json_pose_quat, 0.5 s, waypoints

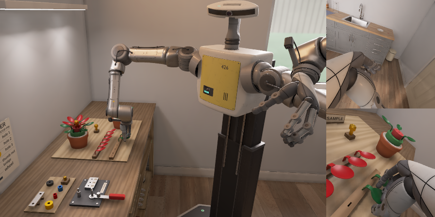R 345 -495 57, 2 1 -100, -52 -86 -2, 23, tips 14 25 135, 25 79 136, 6 48 125, -11 70 132. L 457 451 547, 68 -37 -63, -37 -92 13, 104, tips 9 10 133, 25 -112 135, 6 -113 135, -11 -113 131. Base. Camera 986 729 785, -56 -74 -37, -80 60 2
{"right": {"position": [0.345, -0.495, 0.057], "rotation": [0.009, -0.963, 0.268, -0.007], "gripper": 0.023, "thumb": [0.014, 0.025, 0.135], "index": [0.025, 0.079, 0.136], "middle": [0.006, 0.048, 0.125], "ring": [-0.011, 0.070, 0.132]}, "left": {"position": [0.457, 0.451, 0.547], "rotation": [0.140, 0.892, -0.146, 0.405], "gripper": 0.104, "thumb": [0.009, 0.010, 0.133], "index": [0.025, -0.112, 0.135], "middle": [0.006, -0.113, 0.135], "ring": [-0.011, -0.113, 0.131]}, "base": [0.000, 0.000, 0.000]}

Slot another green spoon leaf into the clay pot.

{"right": {"position": [0.345, -0.495, 0.058], "rotation": [0.013, -0.963, 0.269, -0.006], "gripper": 0.014, "thumb": [0.016, 0.031, 0.135], "index": [0.025, 0.073, 0.136], "ring": [-0.011, 0.065, 0.132]}, "left": {"position": [0.457, 0.450, 0.548]}}
